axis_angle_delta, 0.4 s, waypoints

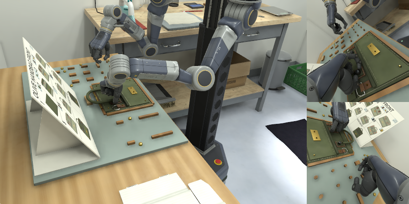R 400 -274 72, -1 0 -100, 96 26 0, 11, tips 17 28 106, 18 66 108, 6 43 74, -10 40 66, -22 39 59. L 512 -29 23, -1 0 -100, 34 94 -1, 3, tips 7 -34 106, 29 -59 108, 7 -45 70, -10 -42 62, -22 -41 56. Base. Camera 1077 736 640, -60 -58 -55, -72 70 4

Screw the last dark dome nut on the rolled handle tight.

right position: 0.0 0.0 0.0; gripper: 1.1; thumb: 0.0 0.0 0.1; index: 0.0 0.0 0.0; middle: 0.0 0.0 0.0; ring: 0.0 0.0 -0.1; little: 0.0 0.0 0.0
left position: 0.0 0.0 0.0; gripper: 0.9; thumb: 1.3 0.4 0.0; index: -1.1 -0.5 -0.1; middle: 0.0 0.0 0.0; ring: 0.0 0.0 -0.1; little: 0.0 0.0 0.0
base: 0.0 0.0 0.0
